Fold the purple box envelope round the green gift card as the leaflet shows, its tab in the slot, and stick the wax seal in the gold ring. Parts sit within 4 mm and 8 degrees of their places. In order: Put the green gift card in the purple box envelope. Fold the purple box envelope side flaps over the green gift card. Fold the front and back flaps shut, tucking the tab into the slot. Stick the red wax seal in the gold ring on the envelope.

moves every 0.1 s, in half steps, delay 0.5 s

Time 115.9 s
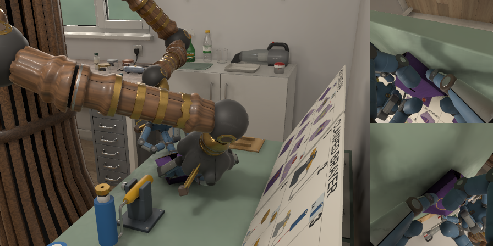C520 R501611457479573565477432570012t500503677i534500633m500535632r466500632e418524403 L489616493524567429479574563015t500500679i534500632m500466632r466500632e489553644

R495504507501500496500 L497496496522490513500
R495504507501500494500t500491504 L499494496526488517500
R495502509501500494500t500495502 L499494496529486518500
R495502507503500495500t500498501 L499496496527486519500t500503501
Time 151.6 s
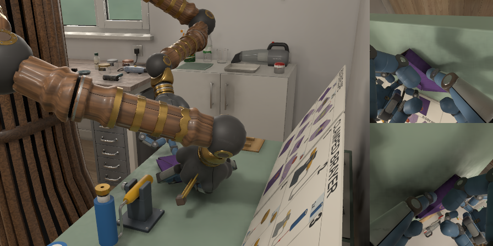C520 R500616459479569569479428566014t500501678i534500633m500534632r466500632e418528405 L489613493518579441476561575016t500501679i534500632m500466632r466500632e514534629

R497456492466504490500t500501500 L509464519510520503500
R486450490462516491500t500503499 L523468521512536502500e545406504
R474452489465530493500t500503498 L537478519512548500500e536410509
R462462489477542495500t500501499 L543486516508550501500e533410504
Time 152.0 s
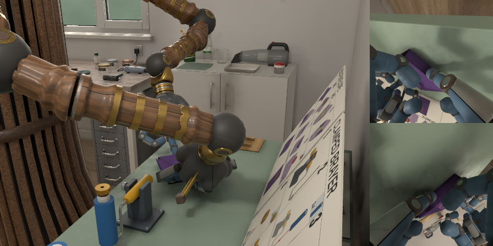C520 R500615459479572566479431569016t500498680i534500633m500534632r466500632e418526404 L489611494518580442476560576015t500500679i534500632m500466632r466500632e515532629

R458470490490548497500t500500499 L540490511506550501500e531416490
R458480492496548499500 L537494505504546501500e531420474
R464488499500544500500 L532498498500540502500
R466492503500540500500 L529500494498536502500
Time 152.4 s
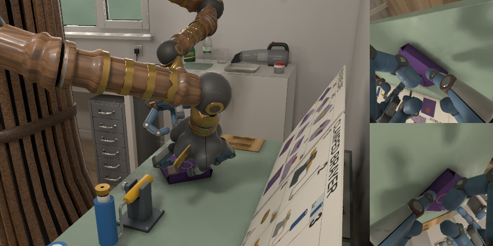C520 R498606456491588546485453587015t500500679i534500633m500534632r466500632e410511393 L494606498504585447496553585015t500500679i534500632m500466632r466500632e523515629

R468494504500538500500 L531500492500534502500
R469496508502536498500e448502491 L531502490500534500500e513482462
R467500513506536497500e449508493 L527502488498534500500e495542495
R468500515506536497500e447516497 L525504489496534503500e487574506
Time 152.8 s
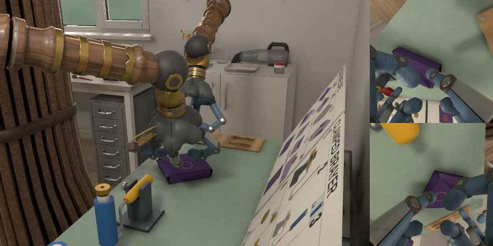C520 R490601454508591541516458589014t500500678i534500633m500534632r466500632e393506385 L501605499485586451525551582015t500500679i534500632m500466632r466500632e530497625

R466504517506538497500 L526506486496536503500e483588496
R463512523507548495500 L527512476496546503500e482598470
R462522531509558493500 L526516466497552505500e487584435
R471528536509556491500 L517518459495550505500e494556414
